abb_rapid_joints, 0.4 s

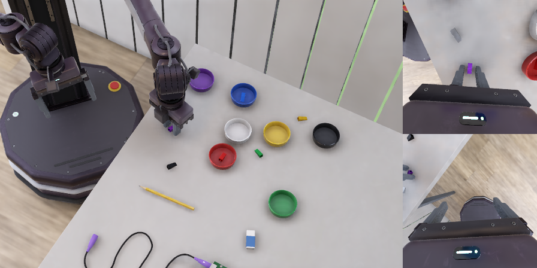R joints -6 7 -38 113 1 -90 38, 379 -1 890, 22 13 -97, 1 -99 -13, 110. L joints 6 0 4 87 -16 -92 -53, 484 231 813, 1 0 -100, 90 44 0, 26. Torso joints 819. Camera 1306 -24 2219, -47 19 -86, 35 94 2
T_ROB_R: MoveAbsJ [-5.8,6.8,-37.6,113.2,0.7,-89.8,37.6], vmax, fine, tool0;
T_ROB_R: g_MoveTo 110.0;
T_ROB_L: MoveAbsJ [6.3,-0.4,4.4,86.6,-15.7,-92.5,-52.6], vmax, fine, tool0;
T_ROB_L: g_MoveTo 25.7;
Set_torso [819.4];

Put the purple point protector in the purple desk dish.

T_ROB_R: MoveAbsJ [-5.8,6.7,-37.5,113.2,0.7,-89.8,37.5], vmax, fine, tool0;
T_ROB_L: g_MoveTo 0.0;
